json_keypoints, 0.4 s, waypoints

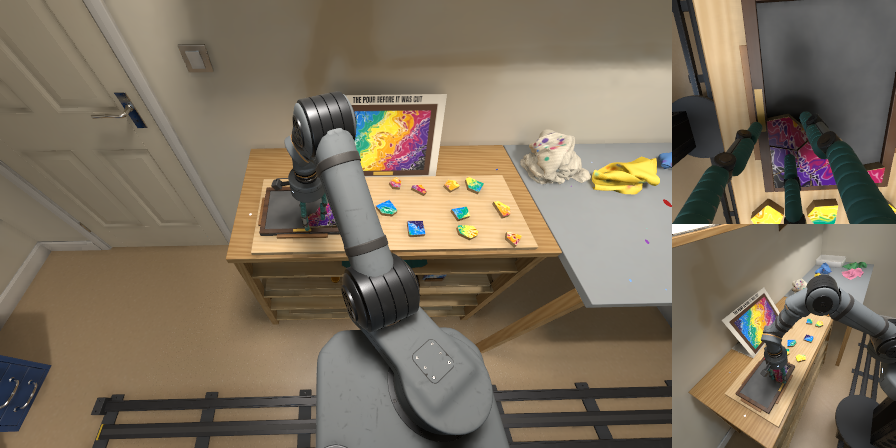R 568 233 63, 0 0 -100, 78 63 0, 59. Base. Camera 12 167 814, 58 -2 -82, -3 -100 0
{"arm": {"points": [568.0, 232.8, 182.6, 537.3, 208.0, 62.5, 599.1, 258.0, 62.7]}, "base": [0.0, 0.0, 0.000]}

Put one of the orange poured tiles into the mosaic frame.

{"arm": {"points": [571.1, 228.8, 200.2, 540.5, 203.9, 80.1, 602.0, 254.1, 80.3]}, "base": [0.0, -0.2, 0.000]}
